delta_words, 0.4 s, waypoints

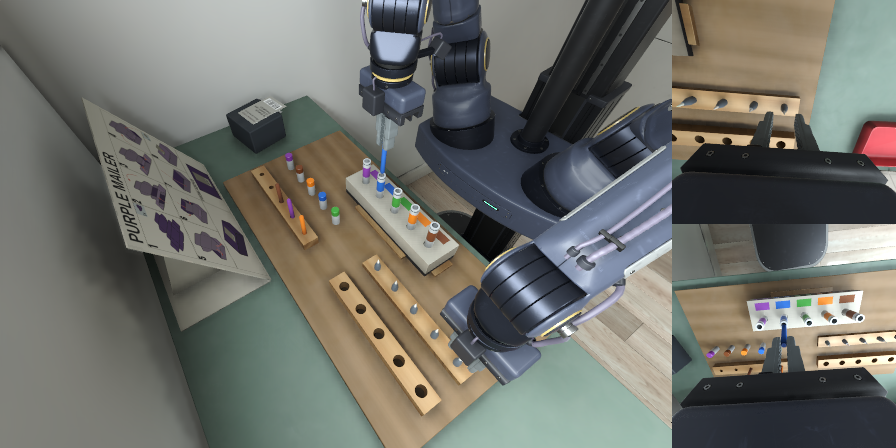R 76 395 483, 0 100 0, 55 0 -84, 8. L 178 525 138, 0 100 0, 54 0 -84, 30. Camera 611, -3 80 60, 100 4 0

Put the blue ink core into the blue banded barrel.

R down 16 away 1 tipaway 0 close 8 L right 0
